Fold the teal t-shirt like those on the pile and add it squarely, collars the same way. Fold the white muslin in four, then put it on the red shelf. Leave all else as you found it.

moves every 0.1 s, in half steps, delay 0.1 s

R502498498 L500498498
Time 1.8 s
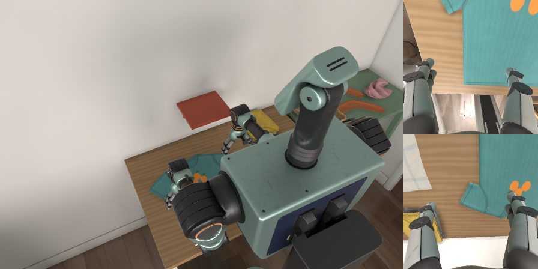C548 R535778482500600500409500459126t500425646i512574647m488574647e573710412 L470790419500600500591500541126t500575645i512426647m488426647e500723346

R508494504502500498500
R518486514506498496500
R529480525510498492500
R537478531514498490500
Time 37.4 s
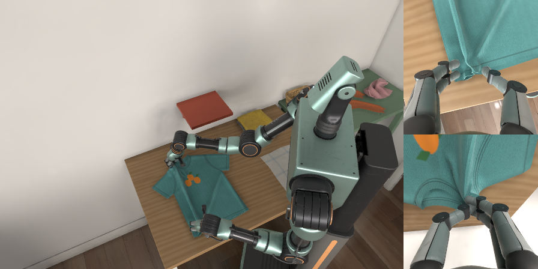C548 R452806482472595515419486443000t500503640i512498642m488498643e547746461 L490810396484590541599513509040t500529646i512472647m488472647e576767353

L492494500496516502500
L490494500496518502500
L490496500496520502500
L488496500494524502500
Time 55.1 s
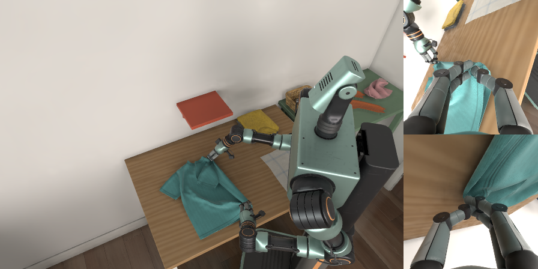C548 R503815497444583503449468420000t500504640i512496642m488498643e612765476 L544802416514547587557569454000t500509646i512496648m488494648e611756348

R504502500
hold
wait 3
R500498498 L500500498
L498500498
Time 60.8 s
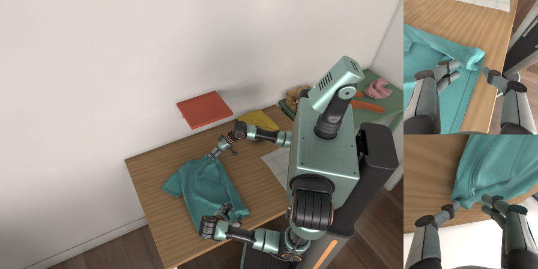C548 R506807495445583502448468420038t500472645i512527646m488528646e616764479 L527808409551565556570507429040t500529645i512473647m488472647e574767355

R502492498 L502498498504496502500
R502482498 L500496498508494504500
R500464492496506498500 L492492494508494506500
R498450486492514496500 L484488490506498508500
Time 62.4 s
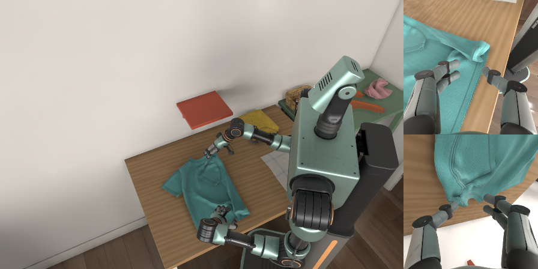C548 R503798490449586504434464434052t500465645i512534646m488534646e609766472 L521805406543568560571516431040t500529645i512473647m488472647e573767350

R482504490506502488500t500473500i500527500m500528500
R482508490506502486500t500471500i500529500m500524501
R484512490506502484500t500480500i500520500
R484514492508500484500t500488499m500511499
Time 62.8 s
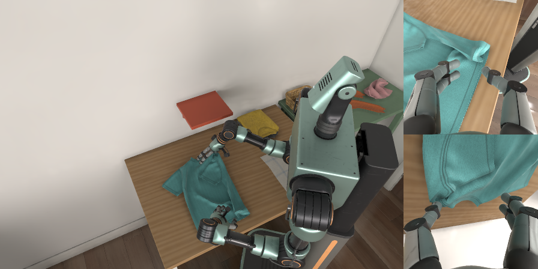C548 R499800488457590508431473433119t500431646i512568647m488566647e600767464 L521805406543568560571516431040t500529645i512473647m488472647e573767350

R482516492508500484500
R484520494508502484500t500499500m500504499
R488522498508502484500
R494522502508500482500
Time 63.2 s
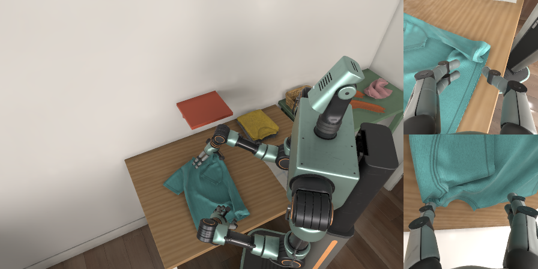C548 R496804487469594514428486433126t500424646i512574647m488574646e590766457 L521805406543568560571516431040t500529645i512473647m488472647e573767350

R498522506508500484500
R500520508506502486500
R500518508506502488500
R502514506506502490500
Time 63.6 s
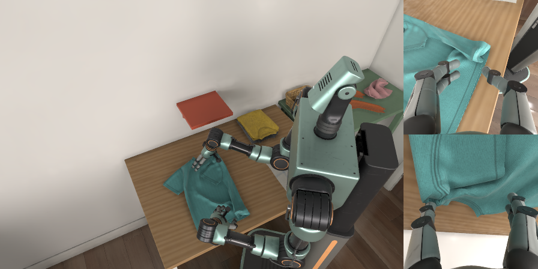C548 R495809488480596519426498433126t500424646i512574647m488574646e583765456 L521805406543568560571516431040t500529645i512473647m488472647e573767350

R502510504504500492500
R502504502
hold
hold
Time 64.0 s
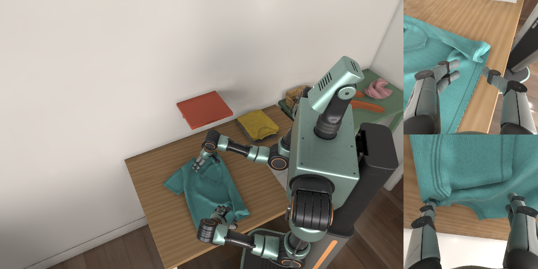C548 R495811489484596521426503433126t500425646i512574647m488574646e581764456 L521805406543568560571516431040t500529645i512473647m488472647e573767350

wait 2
Ri500502498m500501499
Ri500493502m500494502
hold
Rm500494502
Ri500493502m500493502
Ri500493502m500493502
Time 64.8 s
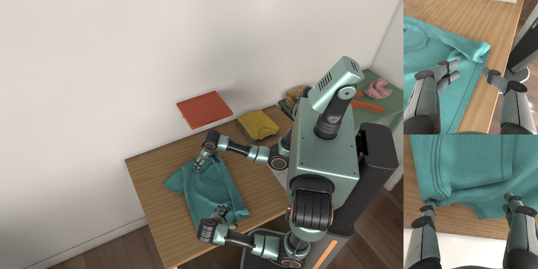C548 R495811489484596521426503433126t500425646i512568649m488569648e581764456 L521805406543568560571516431040t500529645i512473647m488472647e573767350

Ri500493502m500493502
Ri500493502m500493502
Ri500493501m500493501
Ri500493501m500493501
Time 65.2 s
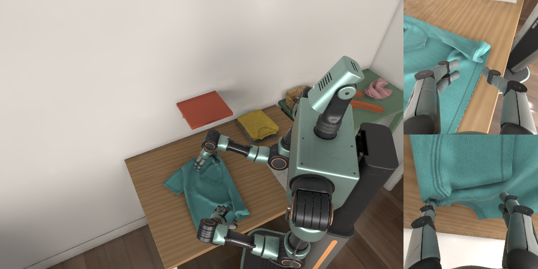C548 R495811489484596521426503433118t500425646i512560651m488561650e581764456 L521805406543568560571516431040t500529645i512473647m488472647e573767350

Ri500493501m500493501
Ri500493501m500493501
Ri500493501m500493501
Ri500493501m500493501
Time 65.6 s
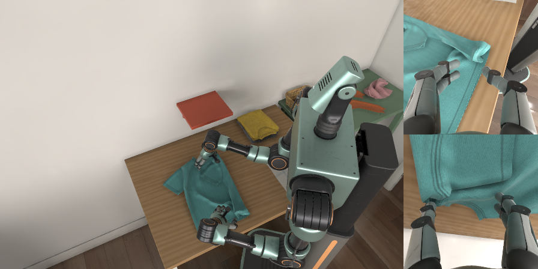C548 R495811489484596521426503433110t500425646i512552652m488553651e581764456 L521805406543568560571516431040t500529645i512473647m488472647e573767350

Ri500493501m500493501
Ri500493500m500493500
Ri500493500m500493500
Ri500493500m500493500
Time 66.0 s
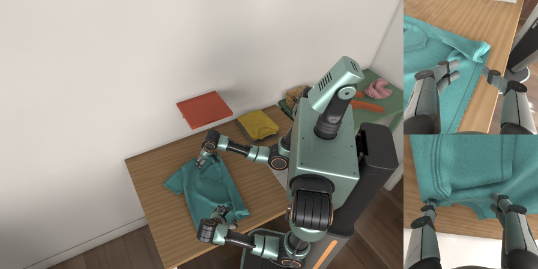C548 R495811489484596521426503433103t500425646i512544653m488545652e581764456 L521805406543568560571516431040t500529645i512473647m488472647e573767350

Ri500493500m500493500
Ri500493500m500493500
Ri500493500m500493500
Ri500493500m500493500
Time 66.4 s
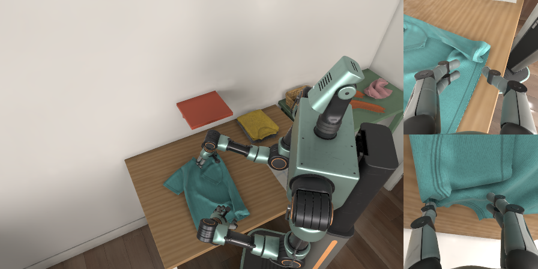C548 R495811489484596521426503433095t500425646i512536652m488537652e581764456 L521805406543568560571516431040t500529645i512473647m488472647e573767350

Ri500493499m500493499
Ri500493499m500493499
Ri500493499m500493499
R500500500500502500500i500493499m500494499
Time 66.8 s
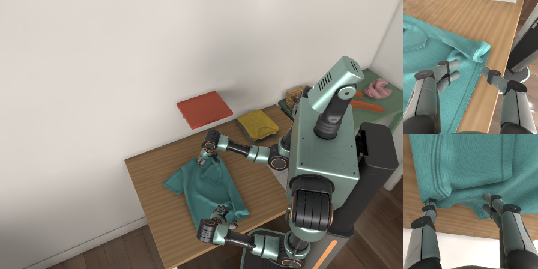C548 R495811489484596521426503433087t500424646i512529652m488529651e581764456 L521805406543568560571516431040t500529645i512473647m488472647e573767350

R500500502500506498500i500494499m500494499
R498498504500508498500i500495499m500494499
R496498506500510498500i500496499m500494499
R496500506502512498500m500495499
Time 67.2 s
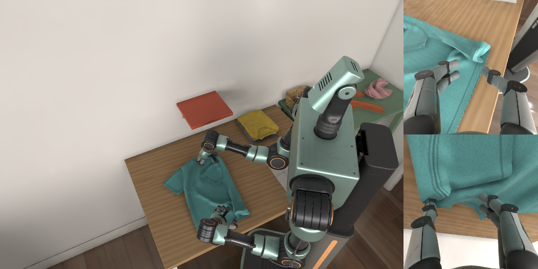C548 R494811490486597522423504436081t500424646i512522651m488523650e579764456 L521805406543568560571516431040t500529645i512473647m488472647e573767350

R496500506502514498500i500498499
R494498506500516498500i500498499m500498499
R496500508500514498500m500498499
R496500508500514498500i500498499
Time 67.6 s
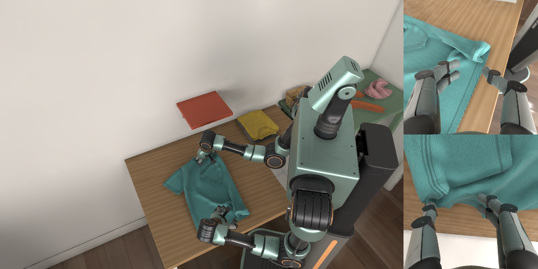C548 R493812491490597524417505445077t500424646i512519650m488519649e576763457 L521805406543568560571517431040t500529645i512473647m488472647e573767350

R496500508500514498500m500498499
R496498506500512498500i500498499
R498498504500510498500
R500498502500508498500i500498499m500499499
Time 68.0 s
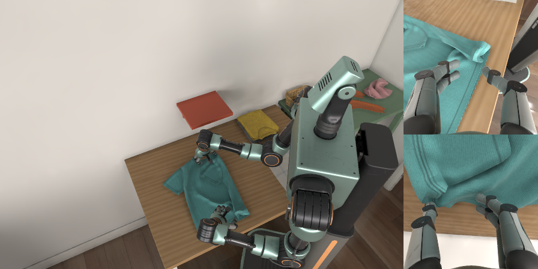C548 R492812493494597525412507453076t500424646i512518649m488517648e573762459 L521805406543568560571516431040t500529645i512473647m488472647e573767350

Rm500499499
R500498500m500499499
Ri500499499m500499499
Ri500499499
R502498500i500499499
R502500500
R502504502
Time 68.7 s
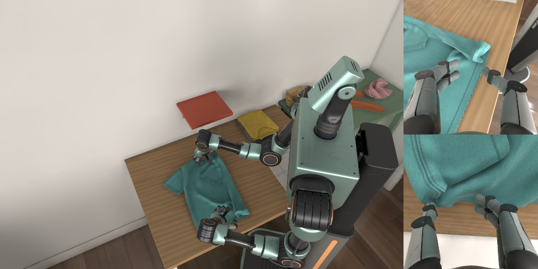C548 R492812493496597525411508455073t500424646i512515647m488515647e571761460 L521805406543568560571516431040t500529645i512473647m488472647e573767350

R502504502
R502504500
R502504500
R502504500
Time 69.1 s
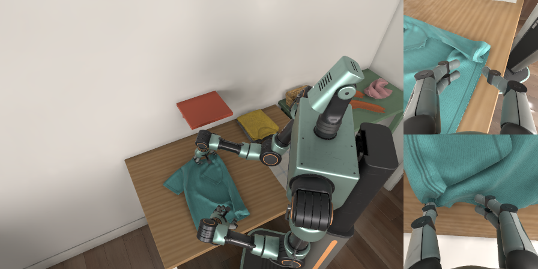C548 R492813494496597525411508455073t500424646i512515647m488515647e572761460 L521805406543568560571516431040t500529645i512473647m488472647e573767350

R502504502
R500504502
R500502502
R500502500
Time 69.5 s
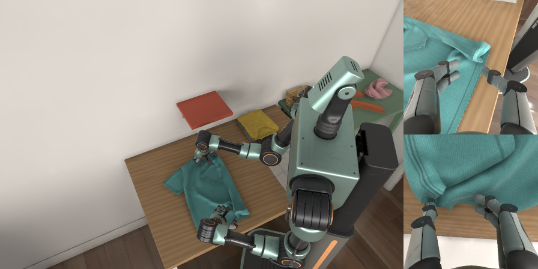C548 R492815494496597525411508455073t500424646i512515647m488515647e572761460 L521805406543568560571516431040t500529645i512473647m488472647e573767350

R502504500
R502504500
R502504502
R502504502
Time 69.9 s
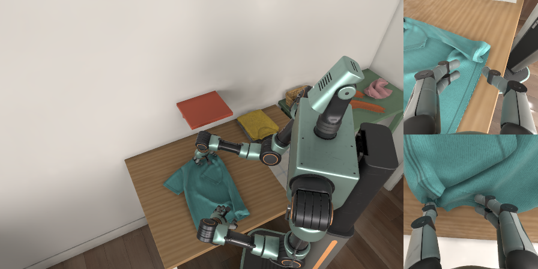C548 R492816494496597525411508455073t500424646i512515647m488515647e572761461 L521805406543568560571516431040t500529645i512473647m488472647e573767350

R502504502
hold
R502502500
R502504500
hold
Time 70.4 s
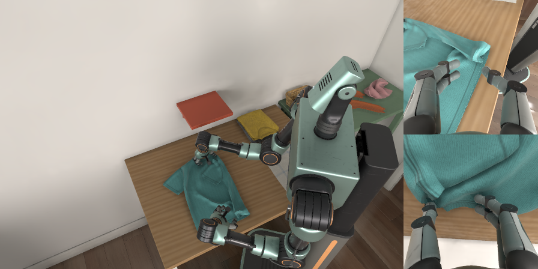C548 R492817494495597525411507455073t500424646i512514646m488515647e572761461 L521805406543568560571517431040t500529645i512473647m488472647e573767350

hold
hold
R504504502
hold
R504506502
hold
R504506502i500501501
hold
R504506502
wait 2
Rt500493496
hold
Rt500493496
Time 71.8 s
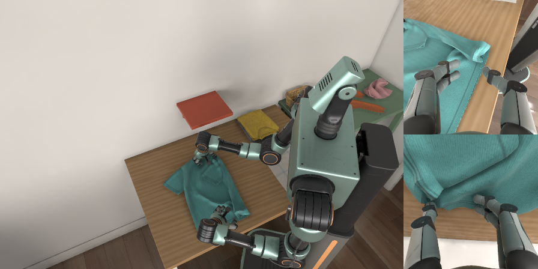C548 R491817494495597524411507455073t500423645i512513646m488515647e571761461 L521805406543568560571517431040t500529645i512473647m488472647e573767350

Rt500493496
Rt500493496
Rt500493496
Rt500493495
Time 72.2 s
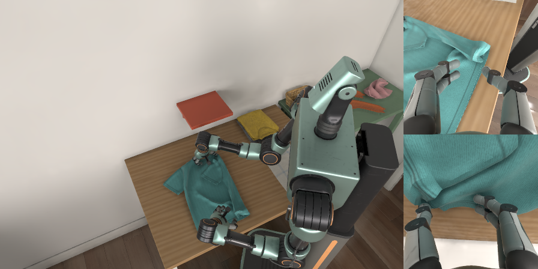C548 R491817494495597524411507455082t500415641i512513646m488515647e571761461 L521805406543568560571517431040t500529645i512473647m488472647e573767350

Rt500493495
Rt500493495
Rt500496498
hold
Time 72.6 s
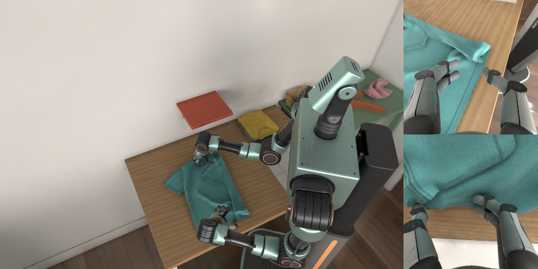C548 R491817494495597524411507455088t500408636i512512645m488515647e571761461 L521805406543568560571517431040t500529645i512473647m488472647e573767350

Rt500496497
Rt500494495
hold
hold
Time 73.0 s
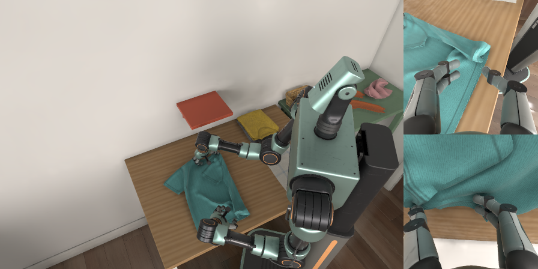C548 R491817494495597524411507455091t500405634i512512645m488515647e571761461 L521805406543568560571517431040t500529645i512473647m488472647e573767350

hold
Rt500498499
hold
hold
Rt500497498
Rt500497498
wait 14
R504496502502500500500
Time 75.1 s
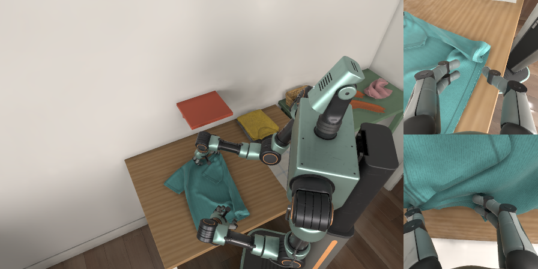C548 R491817495495597525411507455093t500403633i512511645m488515647e571761461 L521805406543568560571517431040t500529645i512473647m488472647e573767350

R506492504
R506484504504500502500
R506476504
R506474500504500502500
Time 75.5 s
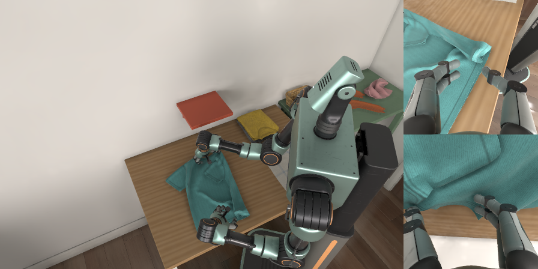C548 R492815495494596526411507455096t500402631i512514647m488515647e572762461 L521805406543568560571516431040t500529645i512473647m488472647e573767350

R508474500504500500500
R502498500500500500500
hold
hold
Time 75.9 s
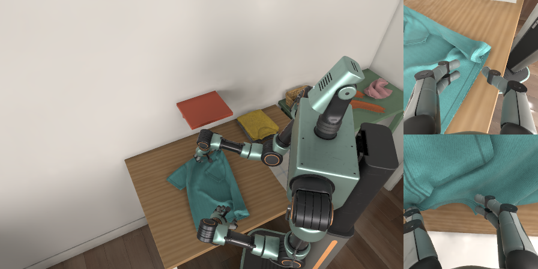C548 R492813495494596527411507455096t500401631i512514647m488515647e573762460 L521805406543568560571517431040t500529645i512473647m488472647e573767350

R500498500
hold
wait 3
R510492502t500522513i500507500m500506500
R520486505t500536514
